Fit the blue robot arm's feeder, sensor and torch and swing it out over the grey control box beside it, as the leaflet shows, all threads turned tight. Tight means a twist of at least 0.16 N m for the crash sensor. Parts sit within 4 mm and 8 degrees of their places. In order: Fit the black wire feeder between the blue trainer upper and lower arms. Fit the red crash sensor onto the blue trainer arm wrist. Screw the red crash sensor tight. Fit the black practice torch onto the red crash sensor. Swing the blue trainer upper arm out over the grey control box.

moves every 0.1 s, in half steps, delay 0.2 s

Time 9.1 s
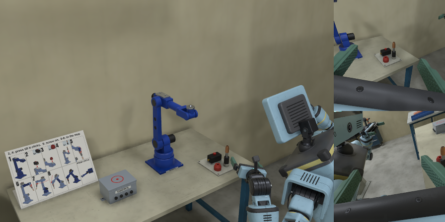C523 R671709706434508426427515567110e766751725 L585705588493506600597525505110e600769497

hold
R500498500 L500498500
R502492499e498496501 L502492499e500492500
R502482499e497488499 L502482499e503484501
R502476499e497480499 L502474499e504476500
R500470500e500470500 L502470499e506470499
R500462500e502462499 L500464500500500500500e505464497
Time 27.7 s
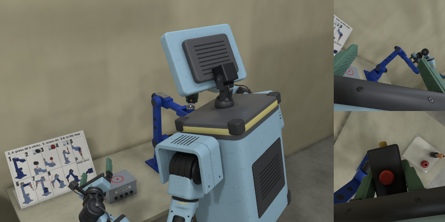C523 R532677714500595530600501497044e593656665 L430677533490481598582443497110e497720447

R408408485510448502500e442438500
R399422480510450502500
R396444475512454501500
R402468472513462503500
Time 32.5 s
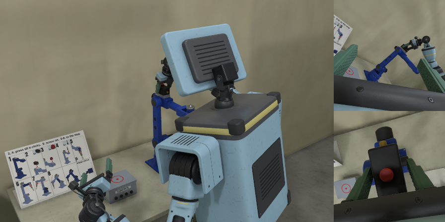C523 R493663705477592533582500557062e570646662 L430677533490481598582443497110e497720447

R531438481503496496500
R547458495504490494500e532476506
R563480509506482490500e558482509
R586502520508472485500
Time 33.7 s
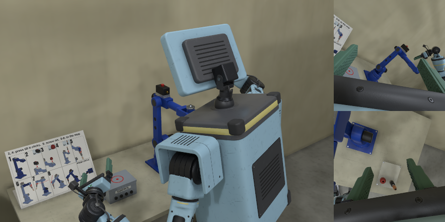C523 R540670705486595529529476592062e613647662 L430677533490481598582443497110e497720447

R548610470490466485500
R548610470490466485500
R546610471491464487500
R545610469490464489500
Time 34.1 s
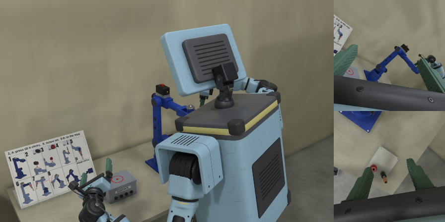C523 R550691699490597522504479598062e626649658 L430677533490481598582443497110e497720447

R547610468490464489500
R547610468490464489500
R547610468488464490500
R546610471488466490500
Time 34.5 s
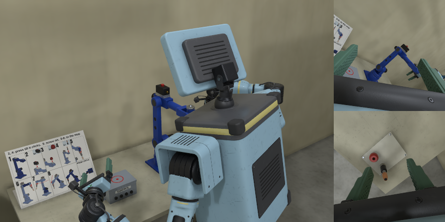C523 R560714692494599513476486596062e633649654 L430677533490481598582443497110e497720447

R542610473489468492500
R535612476490472494500
R527610482494478496500
R518598487495484498500
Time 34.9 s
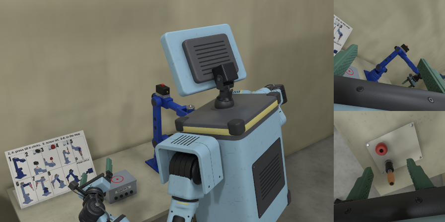C523 R570738686499600503452497588062e633653654 L430677533490481598582443497110e497720447

R510582493497492499500
R503562496
R501542497500500500500
R500520500
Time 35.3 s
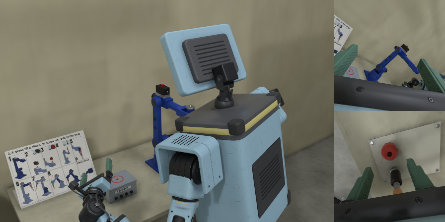C523 R574760684500600500444500583062e629660655 L430677533490481598582443497110e497720447

R500506500
R500500500
hold
hold
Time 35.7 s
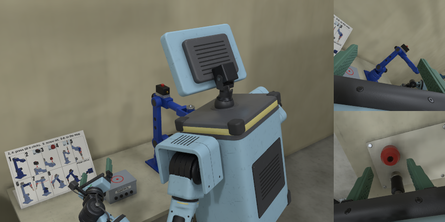C523 R574762684500600500444500583062e628661655 L430677533490481598582443497110e497720447

R498506501
R499516503500498500500e489504505
R498532501
R495542503
R498548501
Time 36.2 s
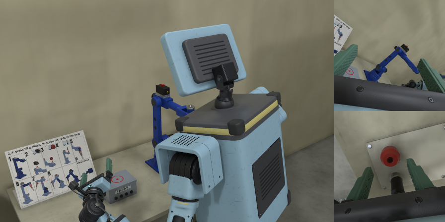C523 R574766684500600500443500582062e626663656 L430677533490481598582443497110e497720447

R499544503
R500536500
R499526498
R500514500
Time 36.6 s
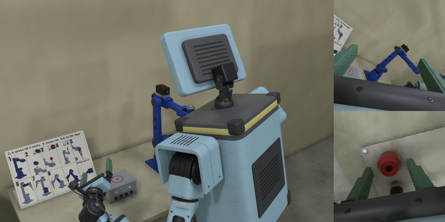C523 R573775684500600499443501582062e622668656 L430677533490481598582443497110e497720447

hold
hold
R500500500500500500460
R500500500500500500460
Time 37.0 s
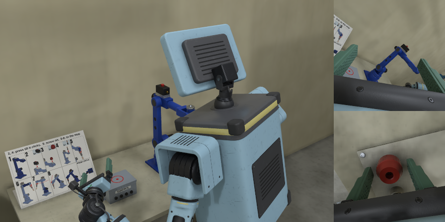C523 R573777684500600500443500582062e621669656 L430677533490481598582443497110e497720447

R500500500500500500460
R500500500500500500490
R500500500500500500490
R500500500500500500490
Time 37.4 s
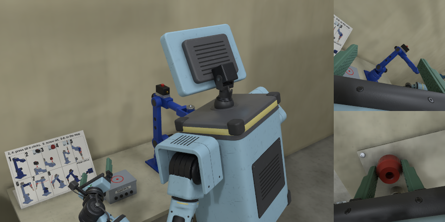C523 R573777684500600500443500582043e621669656 L430677533490481598582443497110e497720447

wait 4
R500486500
R500468500
R501442502
R500420500500498500500
R497398499500492500500
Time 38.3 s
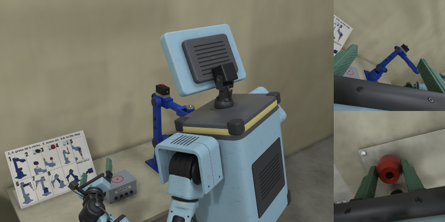C523 R573773684500600500443500582043e624665656 L430677533490481598582443497110e497720447

R493384499500486500500
R484376499500474500500
R476374496499462498500
R470374497499450498500
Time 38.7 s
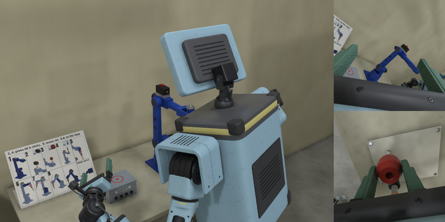C523 R572750684500600500437500577043e632655654 L430677533490481598582443497110e497720447

R465376497499442498500
R462376496499440498500
R462378496499438498500
R462378496500438500500
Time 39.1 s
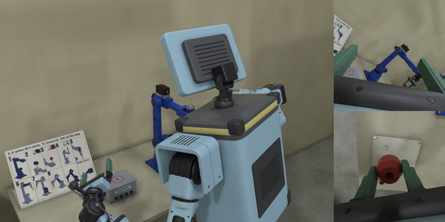C523 R565723683500600500412500548043e633650654 L430677533490481598582443497110e497720447

R461376497500438500500
R461376497499438498500e460494522
R460378495499440498500
R460378491500438500500
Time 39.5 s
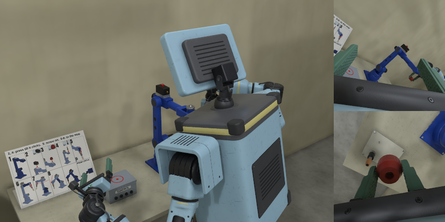C523 R557696683500600500400500503043e627649657 L430677533490481598582443497110e497721447

R460386486499438498500
R463406480499446498500e443476519
R466428476502454499500e461458510
R469436473502456499500e475446503
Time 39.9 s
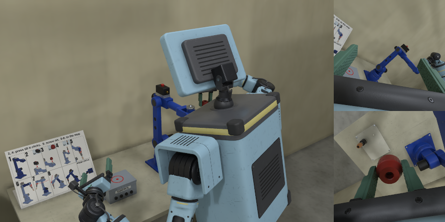C523 R548671680501600499409500458043e614646662 L430676533490481598582443497110e497721447

R462434459500448500500e468438502
R452434439500442500500e462440501
R449448423500442500500e455446500
R451462417500444500500e462450496
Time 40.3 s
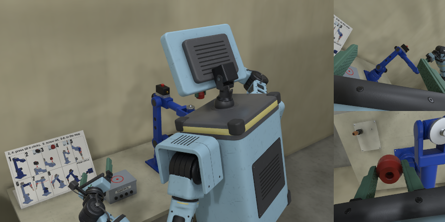C523 R540657673501600499431500428043e607633663 L430677533490481598582443497110e497720447

R460490428497456499500e475458494
R471506445498470501500
R482522469498482501500
R491528487
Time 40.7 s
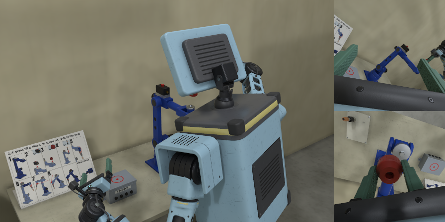C523 R530652655501600499464500407043e600625662 L430677533490481598582443497110e497720447

R497522495500498500500
hold
hold
hold
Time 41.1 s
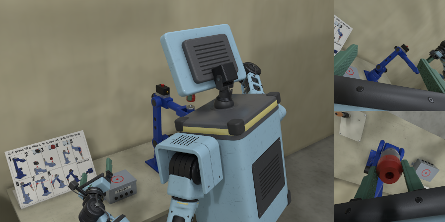C523 R529656653501600499467499405043e600626662 L430677533490481598582443497110e497720447

R498508501
R498516501
R500520500
R500520500
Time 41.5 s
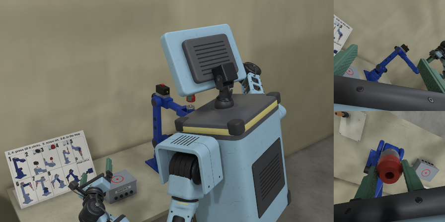C523 R529657653501600499467499406043e600627663 L430677533490481598582443497110e497720447

R500518500
R500516500
R500512500
R500508500500506500500
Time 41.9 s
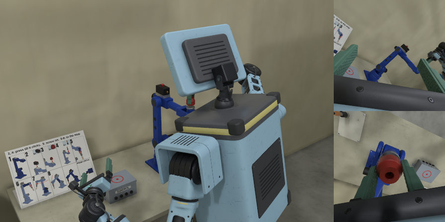C523 R529661653501600499467499406043e601629663 L430677533490481598582443497110e497720447

R500506500500544500500
R500506500500586500500e504494498
R500506500500606500500
R501506502500610500500
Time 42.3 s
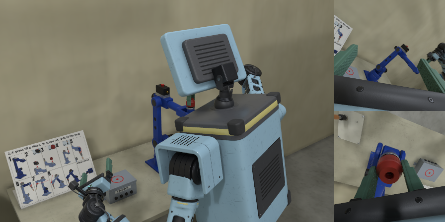C523 R529662653501600499447500415043e601628663 L430677532490481598582443497110e497720447

R501506502500610500500e504494498
R501506502500610500500
R501506502500610500500
R501506502500610500500e501492497
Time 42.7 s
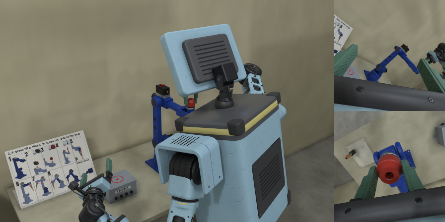C523 R529662653501600499402501479043e602627662 L430677532490481598582443497110e497721447

R501506502500612500500
R501506502500612500500
R503506501500610500500e507490496
R503506501500610500500
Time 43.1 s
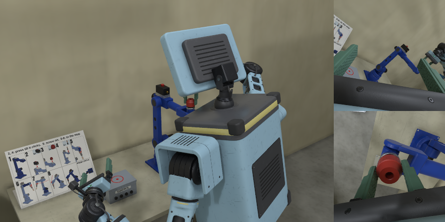C523 R528662653501600499418502558043e602625662 L430677532490481598582443497110e497720447

R503504501500610500500
R503504501500610500500
R503504501500610500500
R503504501500610500500e503490496
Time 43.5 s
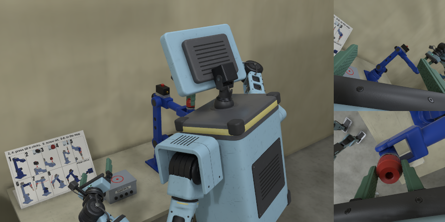C523 R528662653501600499485502599043e603624661 L430677533490481598582443497110e497720447

R503504501500612500500
R503504501500612500500
R503504501500610500500e503490496
R503504501500610500500
